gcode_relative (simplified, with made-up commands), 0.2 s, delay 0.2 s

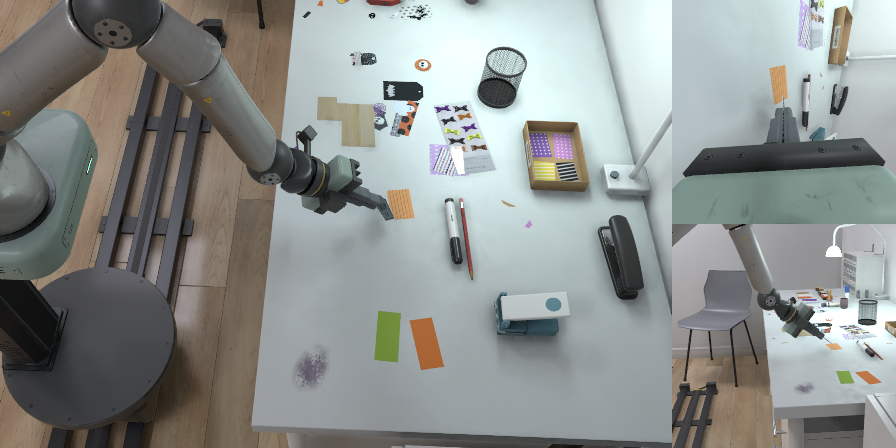R 662 69 56, 78 11 -62, 61 9 79, 0. Camera 610 -622 1068, -1 53 -85, 100 4 1

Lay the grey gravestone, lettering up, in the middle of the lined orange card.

G91 G1 X7.8 Y9.0 Z-5.5
